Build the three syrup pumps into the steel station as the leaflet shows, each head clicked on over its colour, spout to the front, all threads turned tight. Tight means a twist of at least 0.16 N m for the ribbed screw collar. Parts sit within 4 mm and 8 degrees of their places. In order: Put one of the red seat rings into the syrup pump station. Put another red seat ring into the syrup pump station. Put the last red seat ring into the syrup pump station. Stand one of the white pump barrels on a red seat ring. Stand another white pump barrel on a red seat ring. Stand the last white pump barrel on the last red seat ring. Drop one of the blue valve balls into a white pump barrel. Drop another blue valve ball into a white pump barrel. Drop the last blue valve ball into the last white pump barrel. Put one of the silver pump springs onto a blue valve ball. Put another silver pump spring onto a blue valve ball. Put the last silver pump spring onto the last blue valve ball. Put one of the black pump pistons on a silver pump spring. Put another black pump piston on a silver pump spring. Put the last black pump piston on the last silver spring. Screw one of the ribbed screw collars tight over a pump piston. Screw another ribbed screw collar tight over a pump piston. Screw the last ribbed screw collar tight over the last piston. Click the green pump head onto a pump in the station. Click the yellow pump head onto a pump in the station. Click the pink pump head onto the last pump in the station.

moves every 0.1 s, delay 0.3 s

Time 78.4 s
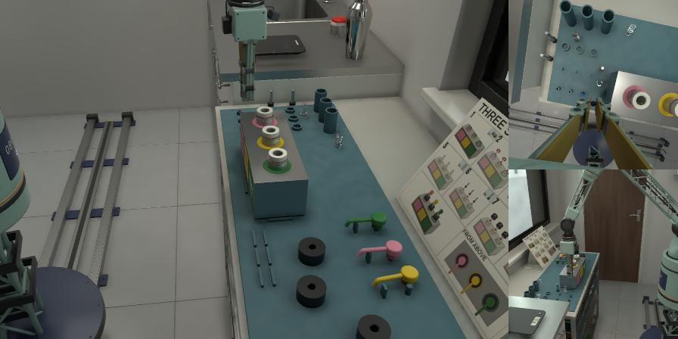C535 R496635534500600502517502401012e434450511

R513484448498504500500
R512486448499504500500
R512487448499504500500
R513489448498504500500
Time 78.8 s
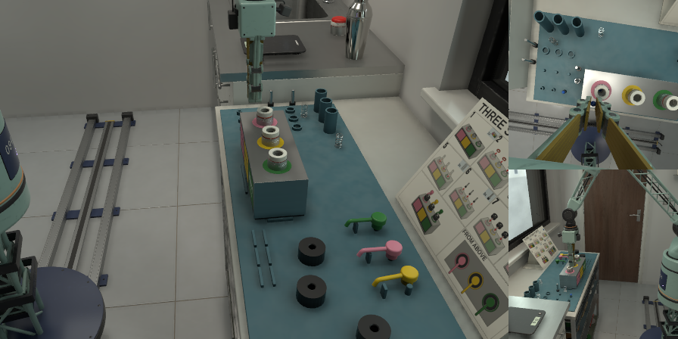C535 R501627512500600502511502401012e433446496

R513493448498504500500
R513496446498504500500
R512501446498504500500
R512507450498504499500
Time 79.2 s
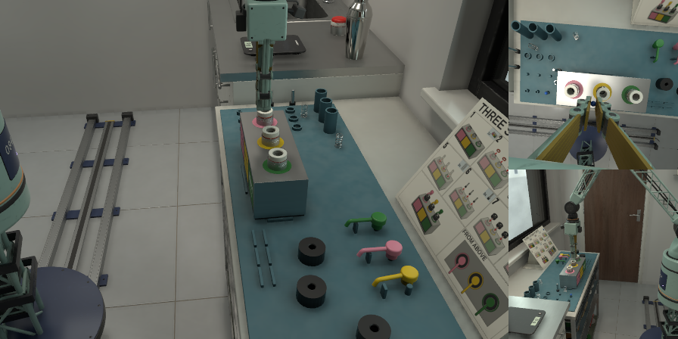C535 R506621489500600502505502400012e433444482

R509516463498503499500
R506521478
R503518491
R501511498
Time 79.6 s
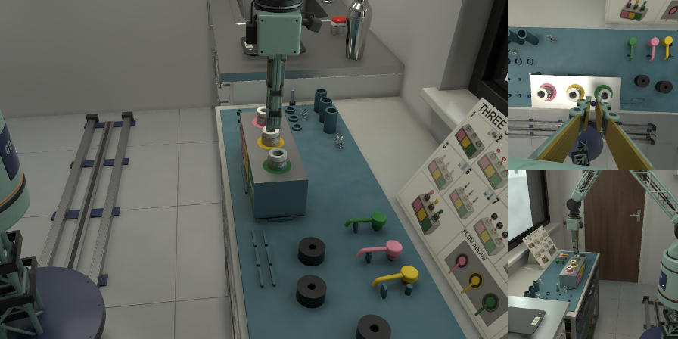C535 R511623467500600502499502400012e436448470

hold
hold
hold
hold
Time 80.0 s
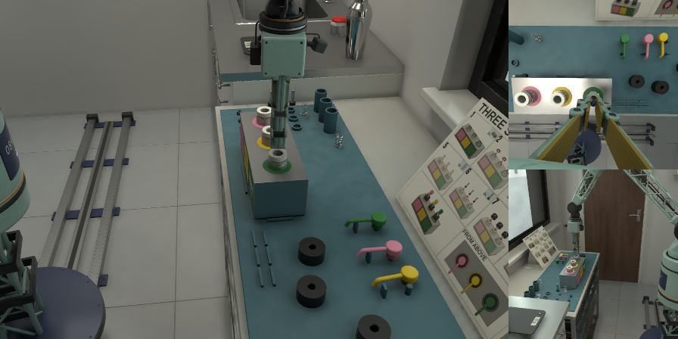C535 R512629463500600500499500400012e439451469

hold
R501507500
R501513500
R501513500
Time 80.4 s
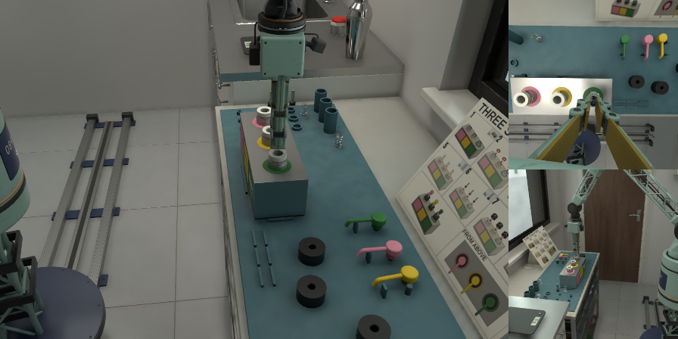C535 R512629464500600500499500400012e439451469

R500508500
hold
hold
hold
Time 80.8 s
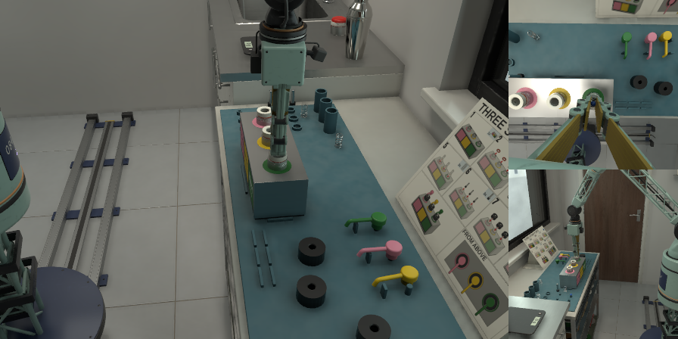C535 R512633464500600500499500400012e442454469

R500500500500500500512
hold
hold
hold
hold
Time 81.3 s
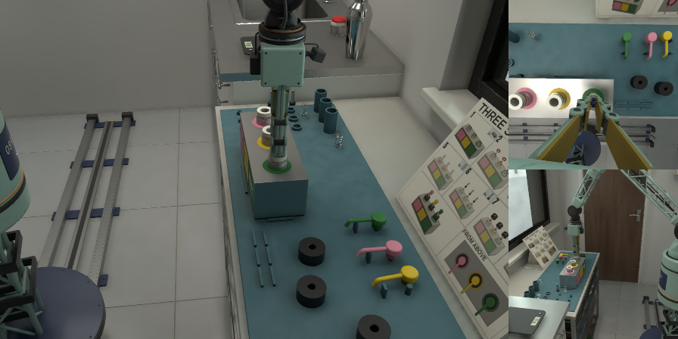C535 R512634464500600500499500400013e442454469

hold
hold
hold
R498491509500499500503
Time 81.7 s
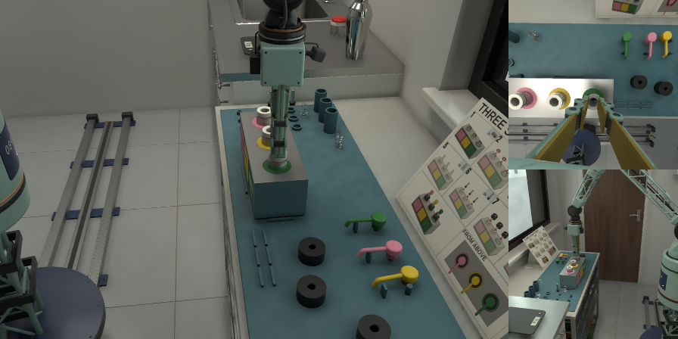C535 R512633464500600500499500400024e442454469

R496483519
R492482533500498500500
R489490544500497500500
R487495550500496500500
R487496551500496501500
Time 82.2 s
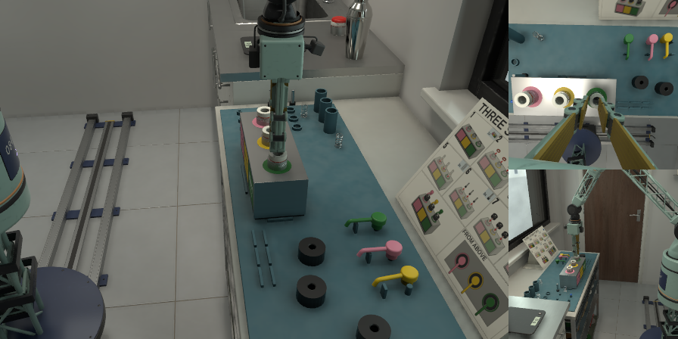C535 R511628469501600500500500400027e438450474

R487500550501495501500
R488502550501495501500
R487502550501496501500
R488505550502496501500
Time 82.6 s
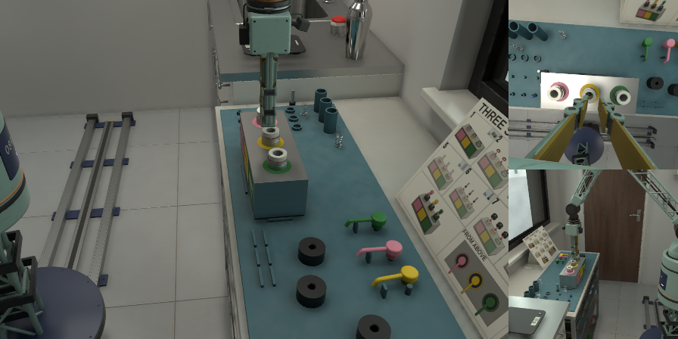C535 R506626491501600499506499400027e435447488

R487508550502495501500
R487509549502495500500
R488512548501496500500
R488516547501496501500
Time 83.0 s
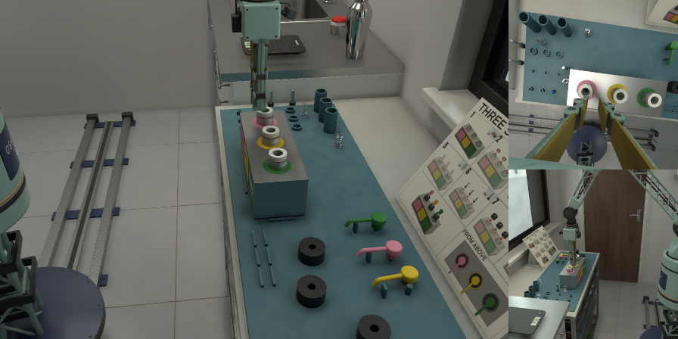C535 R500628512500600499513499401027e433447502

R489521546502496501500
R489525544502496500500
R490532537502496500500
R493537530502496500500
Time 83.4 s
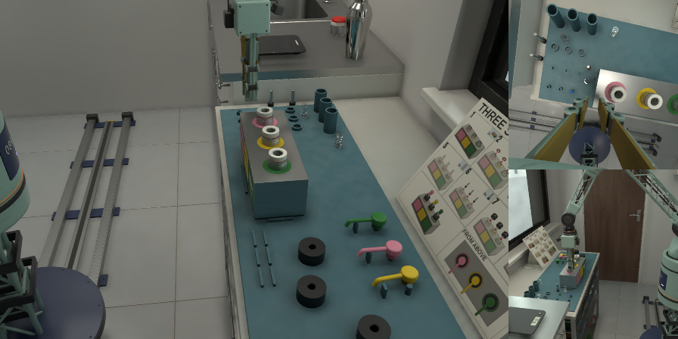C535 R495634533500600499519499402027e434452516

R496535518502497500500
R497528508502498500500
R500519502
R500510500
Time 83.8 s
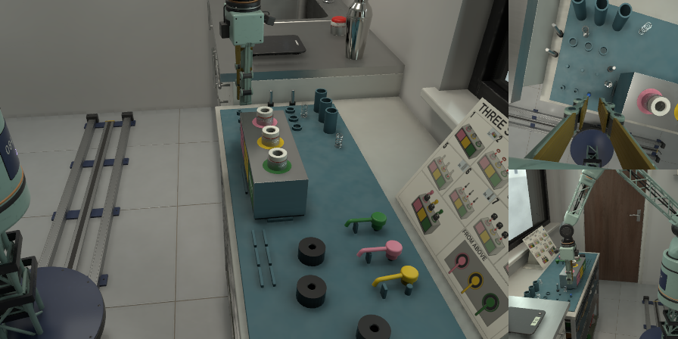C535 R492648548500600499525499403027e439462527

R500503500
hold
hold
hold
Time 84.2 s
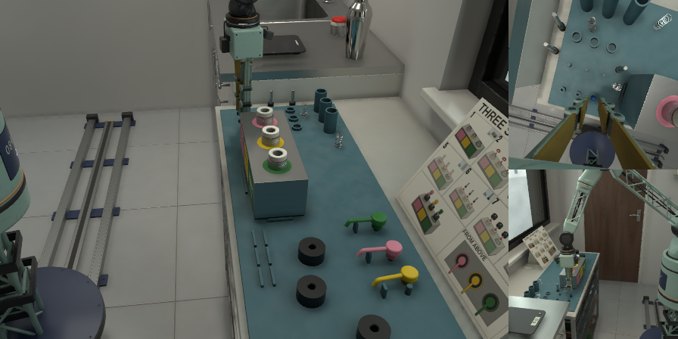C535 R491655549499600500526500403027e442465528

hold
R499511499
R498521499
R499524500
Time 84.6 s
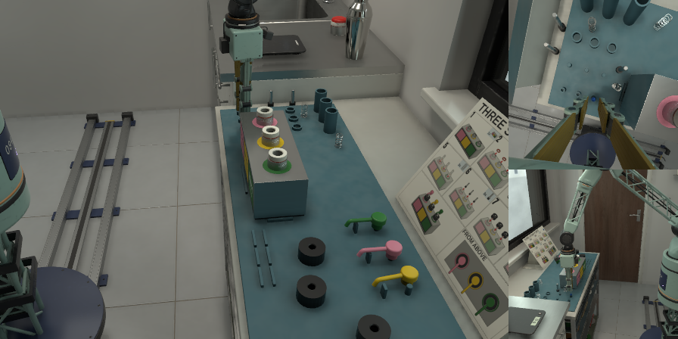C535 R491655549500600500526500403027e442465528

R499519500
R500513500500500499500
R500510500
hold
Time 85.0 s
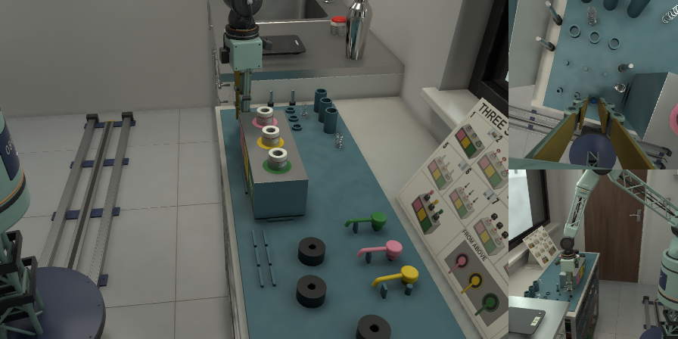C535 R491664549499600500526500403027e446472530

hold
hold
R500500500500500500473
hold
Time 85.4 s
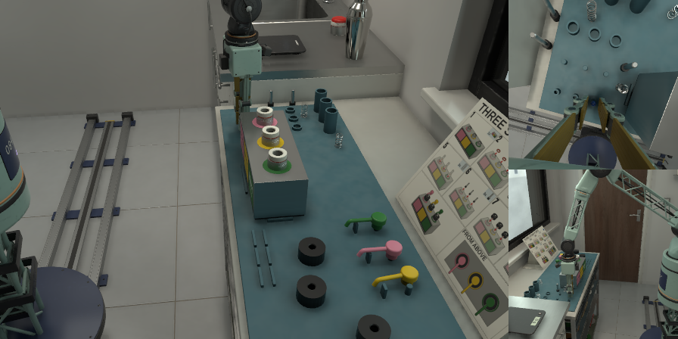C535 R491666549500600500526500403027e447473531

hold
hold
hold
hold
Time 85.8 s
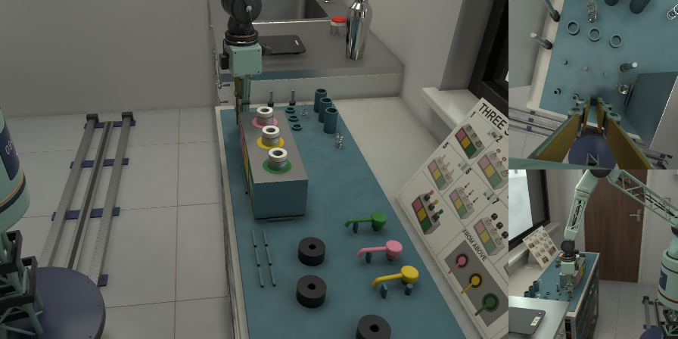C535 R491666549500600500526500403013e447473531

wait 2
R500486499
R501471497
R502459490500501500500
R505457483500503501500
R507458475
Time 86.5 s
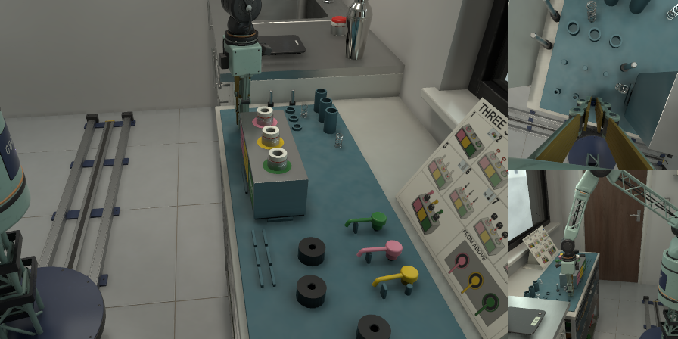C535 R491662549500600500526500403012e444469529

R510460470499502501500
R512465465499503501500
R512467463499503501500
R513470460499503501500
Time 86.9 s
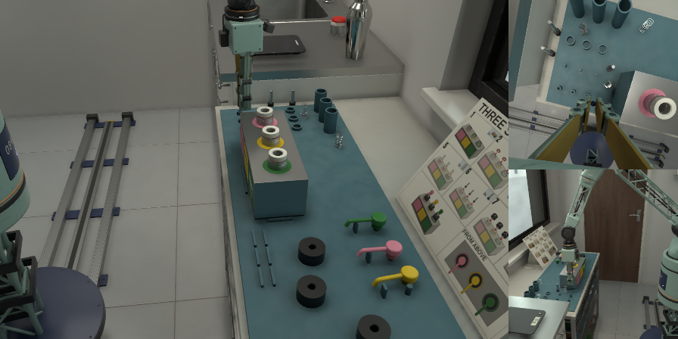C535 R493644541501600501523501403012e437455518

R513473458499503501500
R514477456499503500500
R514480455499503500500
R514483454498503500500
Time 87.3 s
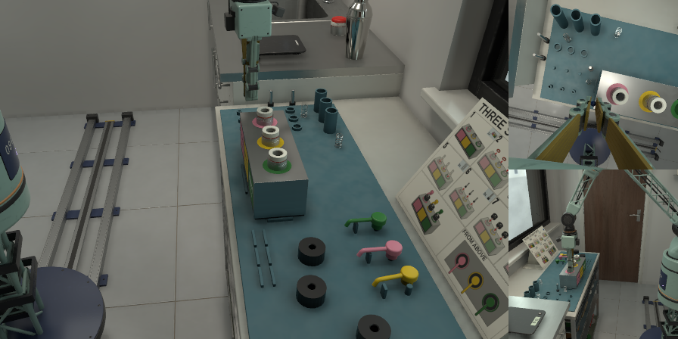C535 R498630524500600501519501402012e432447505

R514488453498503500500
R514497453
R514507456499502500500
R510516470499502500500
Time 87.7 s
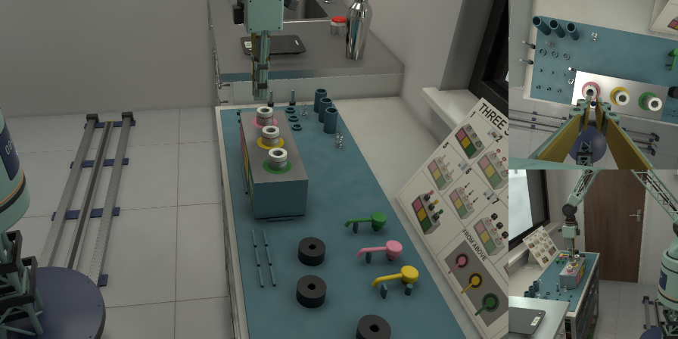C535 R504621505500600502515501401012e431444492

R505521485
R501517496
R500510500
hold
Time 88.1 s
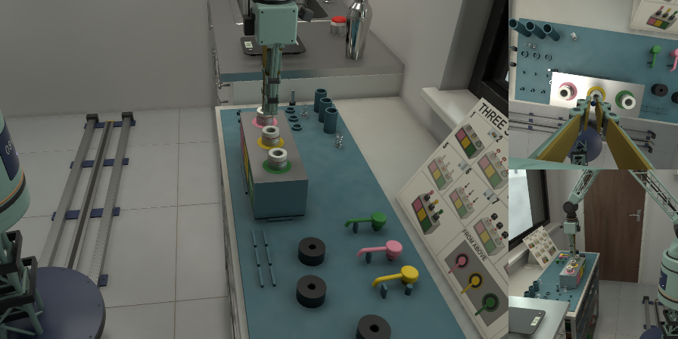C535 R509625489499600502512502401012e437449483

hold
hold
hold
hold
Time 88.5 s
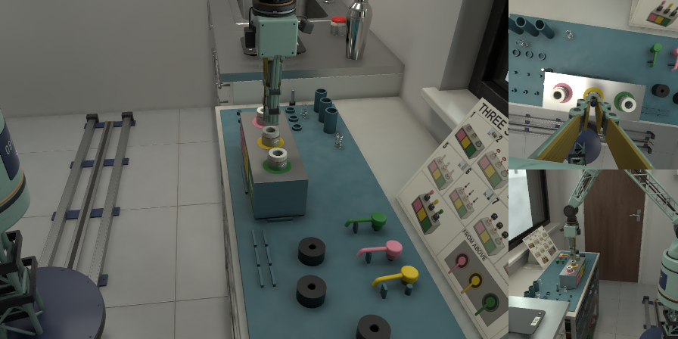C535 R509629488500600500512500401012e438450484

R500507500
R500513500
R501514500
R500508500
R500504500
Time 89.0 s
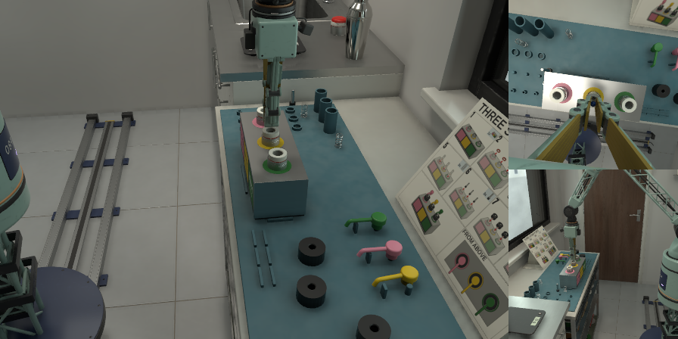C535 R509631488500600501512501401012e440451484

hold
hold
R500500500500500500512
hold
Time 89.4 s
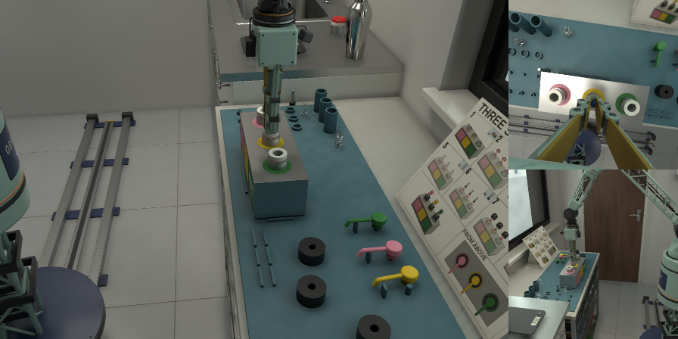C535 R509634488500600501512500401012e441453484

R500499500
hold
hold
hold
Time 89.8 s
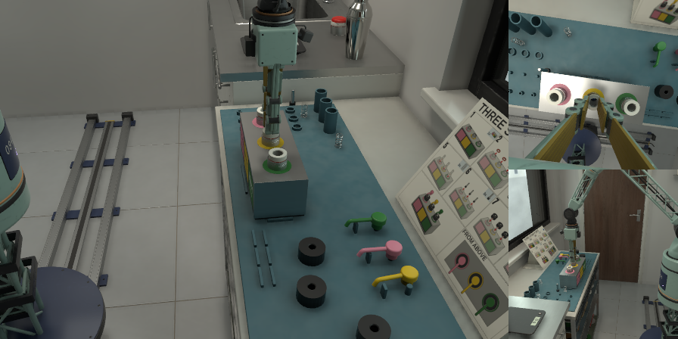C535 R509633488500600500512500401024e441453484

hold
R503492509500500500509
R507486521
R512489535500499500500
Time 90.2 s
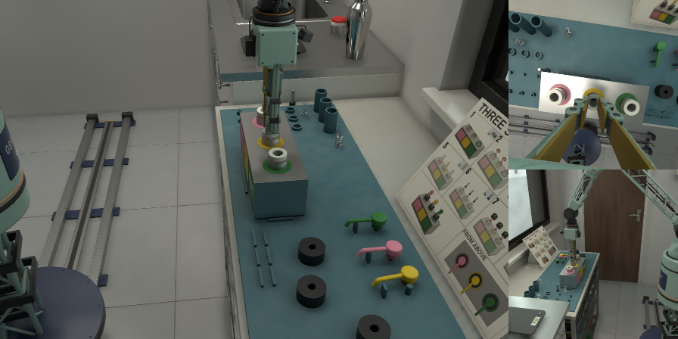C535 R509633488500600501512500401024e441453484

R517499545
R519505550500499500500
R518506551500499500500
R518507549500498500500
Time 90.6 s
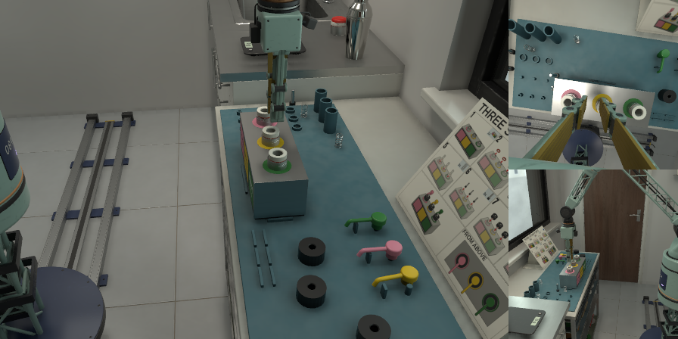C535 R514630502500600500513500401033e440453493

R519509549
R519510550
R518511549502499498500
R518512549502498498500
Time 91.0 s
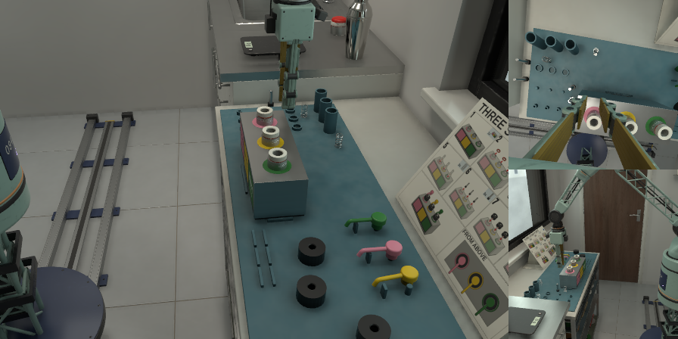C535 R522633524499600499515499401033e445461507

R518513548501498499500
R518514549501498499500
R518517548
R517519546502499498500
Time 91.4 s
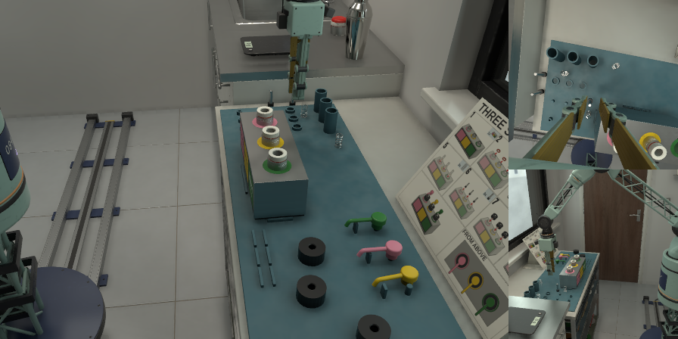C535 R530637545499600499517499401033e450472519

R516521543502499498500
R512523533
R508522521502499498500
R504516508
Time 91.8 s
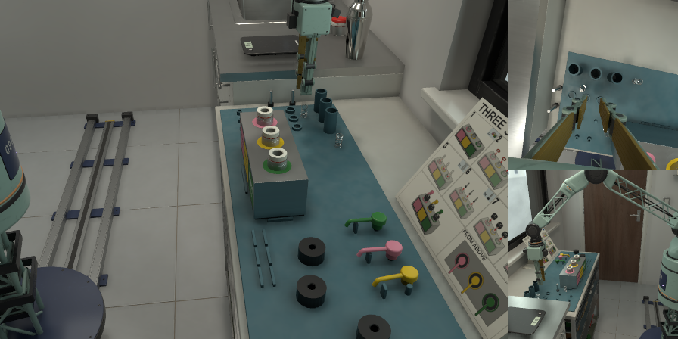C535 R537645565498600499518499402033e454485532

R501510501
hold
hold
hold
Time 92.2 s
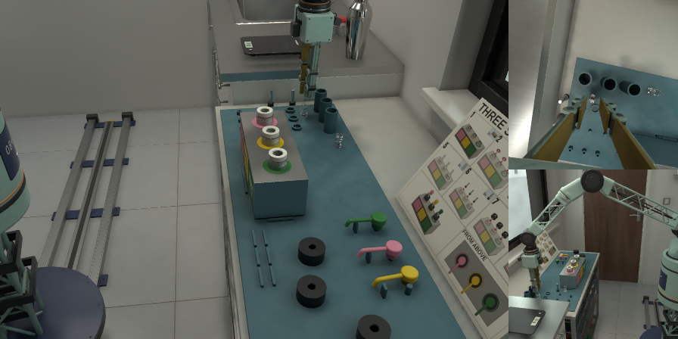C535 R540653571499600499519499402033e457492536

R500500500500500500500
hold
hold
hold
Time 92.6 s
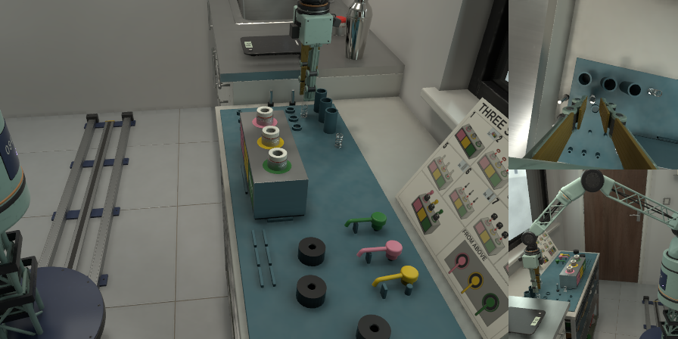C535 R540653571500600500519500402033e457492535

R498510501
R497520502
R498524502
R499520500
R500513500
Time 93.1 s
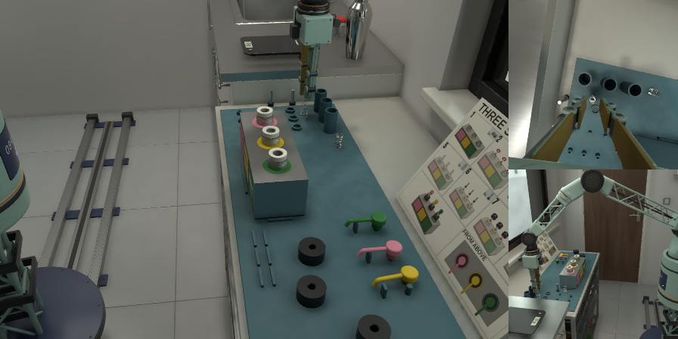C535 R539655571500600500519500402033e458494536

R500509500
hold
hold
hold
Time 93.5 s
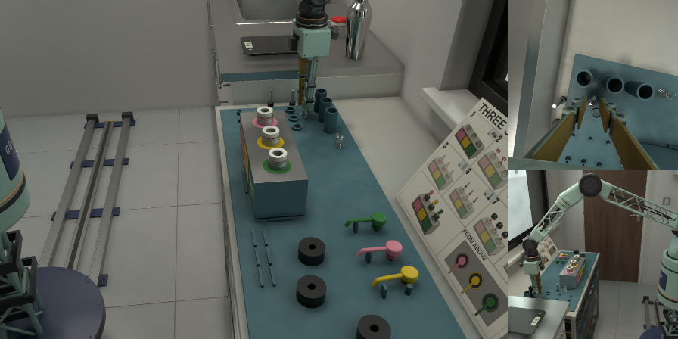C535 R539663571500600500519500402033e459499537

R500500500500500500467
hold
hold
hold
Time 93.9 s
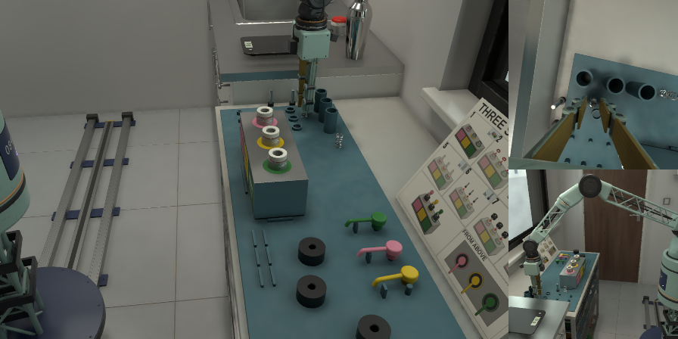C535 R539664571500600500519500402033e459499537

hold
hold
hold
hold
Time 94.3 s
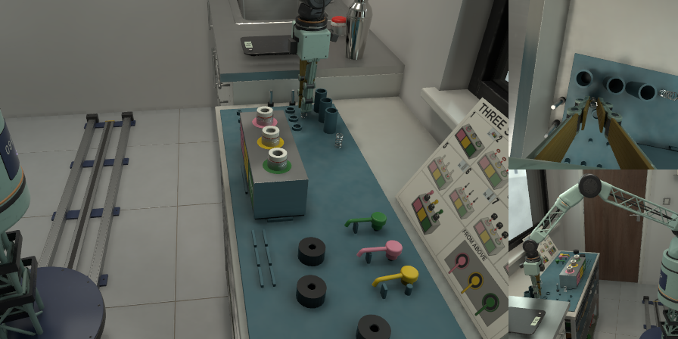C535 R539664571500600500519500402019e459499537

R499485495
R497471489500501500500
R494463475500502500500
R491467462500502501500
R488470453500502502500
R488472451500503502500
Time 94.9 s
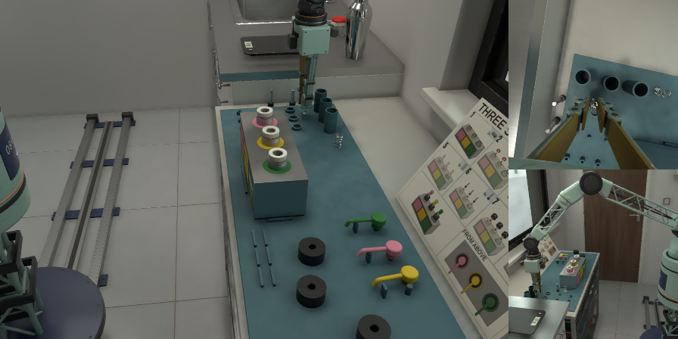C535 R538655568501600500518500402019e456489533

R488476451499503502500
R488478450498503502500
R488479449498503502500
R487480448498503502500
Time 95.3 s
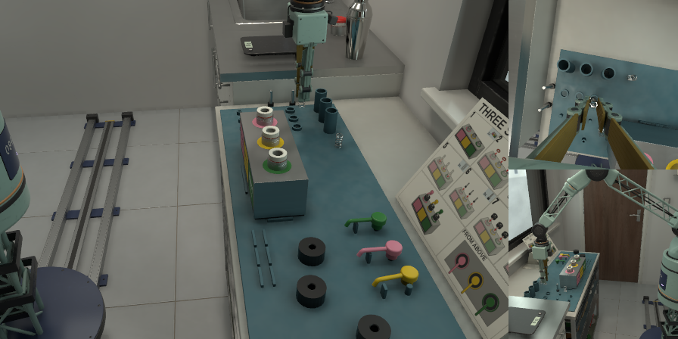C535 R533643548502600502514501401019e451473519

R487481448499503502500
R487482448499503501500
R487483448498503501500
R487483448498503502500
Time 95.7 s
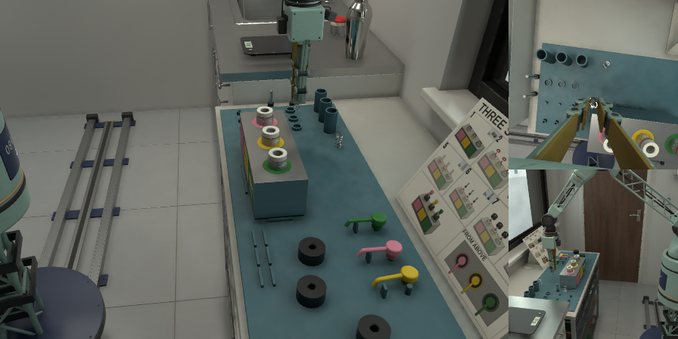C535 R527634526501600501510501400019e446462505

R487485447498503502500
R487486446499503502500
R487487446499503501500
R487488446499503501500
